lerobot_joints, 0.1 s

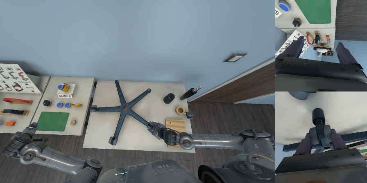R joints 11 59 -88 130 13 -50 33, 202 -121 134, 34 34 -87, -73 69 -1, 55. L joints -4 -1 61 114 -7 -67 7, 285 690 267, 35 61 -71, -87 50 0, 94. Torso joints 549. Base. Head -8 69. Camera 215 -8 916, 36 -5 -93, -14 -99 0
{"right_j1.pos": 10.8, "right_j2.pos": 59.1, "right_j3.pos": -88.3, "right_j4.pos": 130.3, "right_j5.pos": 12.9, "right_j6.pos": -49.9, "right_j7.pos": 33.1, "right_grip.pos": 59, "left_j1.pos": -3.9, "left_j2.pos": -1.0, "left_j3.pos": 61.0, "left_j4.pos": 114.5, "left_j5.pos": -6.6, "left_j6.pos": -66.8, "left_j7.pos": 7.4, "left_grip.pos": 100, "t1.pos": 548.5, "forward.pos": 0.0, "left.pos": 0.0, "turn_left.pos": 0.0, "pan.pos": -8.1, "tilt.pos": 68.8}

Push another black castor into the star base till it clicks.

{"right_j1.pos": -2.5, "right_j2.pos": 49.4, "right_j3.pos": -86.7, "right_j4.pos": 129.0, "right_j5.pos": 38.1, "right_j6.pos": -52.3, "right_j7.pos": 13.3, "right_grip.pos": 48, "left_j1.pos": -3.8, "left_j2.pos": -0.8, "left_j3.pos": 61.1, "left_j4.pos": 114.4, "left_j5.pos": -6.7, "left_j6.pos": -66.8, "left_j7.pos": 7.4, "left_grip.pos": 100, "t1.pos": 548.4, "forward.pos": 0.0, "left.pos": 0.0, "turn_left.pos": 0.0, "pan.pos": -8.0, "tilt.pos": 68.7}
